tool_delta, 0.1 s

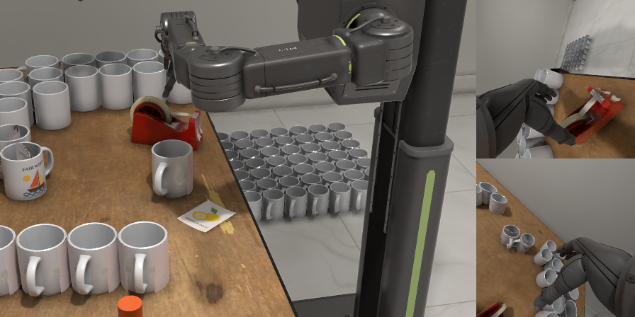R -270 502 1619, 0 100 0, -98 0 -22, 81, tips 13 -10 103, 18 89 104, 3 90 105, -11 90 102, -24 88 86. L -131 707 1623, -33 94 8, -25 0 -97, 74, tips 12 4 105, 17 -82 106, 3 -82 105, -10 -83 102, -23 -82 89. Camera 1654, 1 48 88, 100 -2 0

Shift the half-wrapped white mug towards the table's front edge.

R500500500500500500500 L507544505497498500500t500500500i500500500m500500500r500499500l500499500
